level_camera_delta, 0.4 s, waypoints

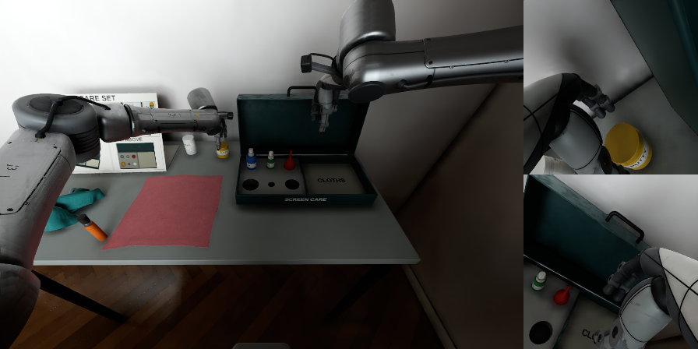R 156 244 480, 0 100 0, 9 0 100, 49, tips 13 18 134, 26 83 135, 7 83 135, -11 43 71. L -175 448 712, 0 100 0, 1 0 -100, 81, tips 11 -2 134, 26 -99 135, 7 -100 136, -11 -43 71. Base. Head 0 42. Camera 523, 0 67 74, 100 0 0

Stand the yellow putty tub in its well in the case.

R501500500500500500501t500499500i500499500m500499500r500501500 L500526499500500500491t500498500i500508500m500508500r500500500 B500500500 E500499
